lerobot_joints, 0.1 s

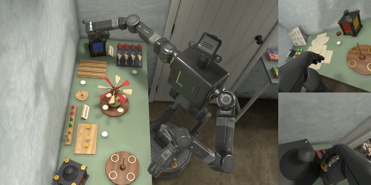R joints 90 96 -109 55 72 -107 137, 75 -780 177, -12 0 -99, -99 -2 12, 18, tips 11 31 124, 23 64 125, 6 64 125, -10 41 59, -22 41 53. L joints 56 40 -38 116 43 -102 46, 484 203 287, 0 0 -100, -100 0 0, 96, tips 15 12 123, 21 -106 124, 4 -106 125, -13 -107 122, -28 -104 102. Torso joints 365. Base. Camera 939 374 1521, -45 -37 -81, -74 67 10
{"right_j1.pos": 90.0, "right_j2.pos": 95.6, "right_j3.pos": -109.4, "right_j4.pos": 55.0, "right_j5.pos": 72.0, "right_j6.pos": -106.5, "right_j7.pos": 136.6, "right_grip.pos": 19, "right_thumb_x.pos": 11.3, "right_thumb_y.pos": 30.8, "right_thumb_z.pos": 123.9, "right_index_x.pos": 23.4, "right_index_y.pos": 63.9, "right_index_z.pos": 125.3, "right_middle_x.pos": 6.1, "right_middle_y.pos": 64.1, "right_middle_z.pos": 124.7, "right_ring_x.pos": -9.6, "right_ring_y.pos": 40.5, "right_ring_z.pos": 59.0, "right_little_x.pos": -21.6, "right_little_y.pos": 40.5, "right_little_z.pos": 53.5, "left_j1.pos": 55.6, "left_j2.pos": 39.7, "left_j3.pos": -37.5, "left_j4.pos": 115.7, "left_j5.pos": 43.5, "left_j6.pos": -102.0, "left_j7.pos": 45.7, "left_grip.pos": 100, "left_thumb_x.pos": 15.1, "left_thumb_y.pos": 12.0, "left_thumb_z.pos": 123.1, "left_index_x.pos": 21.1, "left_index_y.pos": -105.7, "left_index_z.pos": 124.2, "left_middle_x.pos": 4.0, "left_middle_y.pos": -106.2, "left_middle_z.pos": 125.3, "left_ring_x.pos": -12.5, "left_ring_y.pos": -106.9, "left_ring_z.pos": 121.5, "left_little_x.pos": -28.1, "left_little_y.pos": -104.4, "left_little_z.pos": 102.2, "t1.pos": 364.6, "forward.pos": 0.0, "left.pos": 0.0, "turn_left.pos": 0.0}

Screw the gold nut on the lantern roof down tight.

{"right_j1.pos": 90.1, "right_j2.pos": 100.1, "right_j3.pos": -107.1, "right_j4.pos": 64.5, "right_j5.pos": 65.8, "right_j6.pos": -104.6, "right_j7.pos": 132.5, "right_grip.pos": 21, "right_thumb_x.pos": 13.1, "right_thumb_y.pos": 29.2, "right_thumb_z.pos": 123.9, "right_index_x.pos": 23.5, "right_index_y.pos": 66.0, "right_index_z.pos": 125.3, "right_middle_x.pos": 6.1, "right_middle_y.pos": 64.8, "right_middle_z.pos": 124.7, "right_ring_x.pos": -9.7, "right_ring_y.pos": 40.8, "right_ring_z.pos": 59.2, "right_little_x.pos": -21.4, "right_little_y.pos": 40.5, "right_little_z.pos": 54.0, "left_j1.pos": 55.5, "left_j2.pos": 39.9, "left_j3.pos": -37.4, "left_j4.pos": 115.8, "left_j5.pos": 43.6, "left_j6.pos": -102.0, "left_j7.pos": 45.6, "left_grip.pos": 100, "left_thumb_x.pos": 15.1, "left_thumb_y.pos": 12.0, "left_thumb_z.pos": 123.1, "left_index_x.pos": 21.1, "left_index_y.pos": -105.7, "left_index_z.pos": 124.2, "left_middle_x.pos": 4.0, "left_middle_y.pos": -106.2, "left_middle_z.pos": 125.3, "left_ring_x.pos": -12.5, "left_ring_y.pos": -106.9, "left_ring_z.pos": 121.5, "left_little_x.pos": -28.1, "left_little_y.pos": -104.4, "left_little_z.pos": 102.2, "t1.pos": 364.1, "forward.pos": 0.1, "left.pos": 0.1, "turn_left.pos": 0.0}
